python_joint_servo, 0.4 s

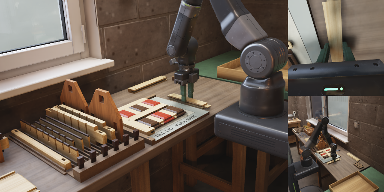R joints -1 45 112 0 23 3, 427 -61 827, 0 0 -100, -5 -100 0, 33. Torso joints 484. Base. Camera -434 1043 1359, 67 -66 -35, -71 -70 -6
arm.servo_j([-0.011, 0.792, 1.947, 0.006, 0.402, 0.051])
arm.gripper.move(0.033)
torso.move(0.484)
base.move(0.000, 0.000, 0.000)

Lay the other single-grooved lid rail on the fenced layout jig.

arm.servo_j([-0.017, 0.701, 1.952, 0.006, 0.489, 0.066])
arm.gripper.move(0.023)
